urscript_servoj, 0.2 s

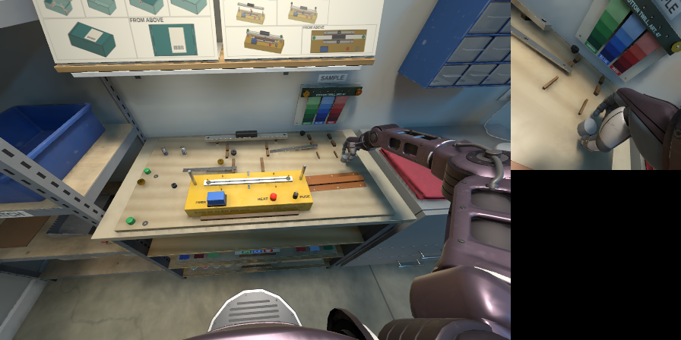R joints 90 53 -118 57 100 -30 9, 616 -421 48, 0 0 -100, 100 -9 0, 24, tips 12 14 105, 13 65 105, 5 36 63, -8 33 56, -18 33 50. Torso joints 685. Base. Camera 129 -9 543, 66 -4 -75, -7 -100 0
servoj([1.5711, 0.9327, -2.0579, 0.9889, 1.7507, -0.5277, 0.1589])
rq_move(179)
set_thumb([0.012, 0.014, 0.105])
set_index([0.013, 0.065, 0.105])
set_middle([0.005, 0.036, 0.063])
set_ring([-0.008, 0.033, 0.056])
set_little([-0.018, 0.033, 0.050])
set_torso([0.685])
set_base([0.000, 0.000, 0.0000])

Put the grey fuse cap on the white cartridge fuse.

servoj([1.5451, 0.9243, -2.0528, 0.9746, 1.7494, -0.5099, 0.1564])
rq_move(180)
set_thumb([0.013, 0.015, 0.105])
set_little([-0.017, 0.033, 0.050])
set_base([0.000, 0.000, 0.0001])
